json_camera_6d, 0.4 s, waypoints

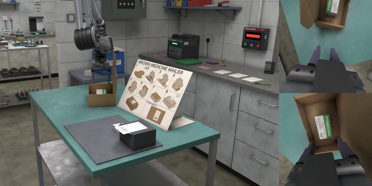R -224 -71 1662, -3 90 42, 99 -4 15, 79. L -261 -191 1918, 5 100 -8, -99 3 -15, 34. Base. Camera 560, 1 -96 -29
{"right": {"position": [-0.224, -0.071, 1.662], "rotation": [-0.149, -0.424, 0.893, 0.988, -0.037, 0.147], "gripper": 0.079}, "left": {"position": [-0.261, -0.191, 1.918], "rotation": [0.148, -0.086, -0.985, -0.988, 0.034, -0.152], "gripper": 0.034}, "base": [0.000, 0.000, 0.000]}

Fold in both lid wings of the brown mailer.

{"right": {"position": [-0.204, -0.061, 1.561], "rotation": [-0.142, -0.530, 0.836, 0.988, -0.030, 0.149], "gripper": 0.046}, "left": {"position": [-0.241, -0.190, 1.913], "rotation": [0.148, -0.085, -0.985, -0.988, 0.035, -0.152], "gripper": 0.045}, "base": [0.000, 0.000, 0.000]}
